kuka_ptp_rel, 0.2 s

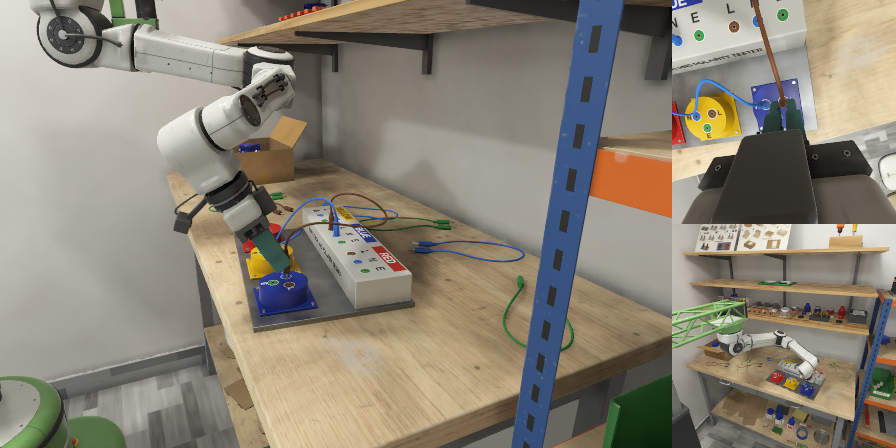R joints 11 80 101 102 -51 -94 -115, 641 -388 93, 49 0 -87, 0 -100 0, 11. Torso joints 543. Base. Camera 549 -1052 387, 26 91 -33, 96 -28 -1

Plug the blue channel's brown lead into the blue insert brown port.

GRIP(0.0)
